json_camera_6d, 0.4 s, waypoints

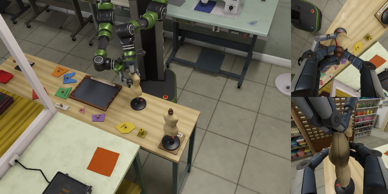R -64 -107 1509, 72 60 -34, -69 60 -41, 43, tips 0 -32 145, 12 28 146, -12 28 146. L -72 -144 1456, 8 61 79, 12 78 -61, 11, tips 0 15 144, 12 -17 146, -12 -9 143. Base. Camera 1338, -8 -63 -78
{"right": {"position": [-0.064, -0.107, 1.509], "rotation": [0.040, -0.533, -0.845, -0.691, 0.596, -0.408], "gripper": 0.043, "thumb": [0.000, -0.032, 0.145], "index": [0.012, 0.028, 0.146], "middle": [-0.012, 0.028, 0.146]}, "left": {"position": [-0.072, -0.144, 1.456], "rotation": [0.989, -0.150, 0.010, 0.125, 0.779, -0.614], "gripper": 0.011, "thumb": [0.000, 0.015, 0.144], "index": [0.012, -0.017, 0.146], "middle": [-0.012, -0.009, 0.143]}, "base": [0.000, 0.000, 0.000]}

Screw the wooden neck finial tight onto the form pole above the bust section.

{"right": {"position": [-0.065, -0.106, 1.510], "rotation": [0.038, -0.529, -0.848, -0.692, 0.598, -0.404], "gripper": 0.028, "thumb": [0.000, 0.003, 0.132], "index": [0.012, 0.000, 0.135], "middle": [-0.012, 0.002, 0.137]}, "left": {"position": [-0.070, -0.143, 1.453], "rotation": [0.971, -0.227, 0.075, 0.224, 0.752, -0.619], "gripper": 0.018, "thumb": [0.000, 0.020, 0.144], "index": [0.012, -0.021, 0.147], "middle": [-0.012, -0.014, 0.144]}, "base": [0.000, 0.000, 0.000]}
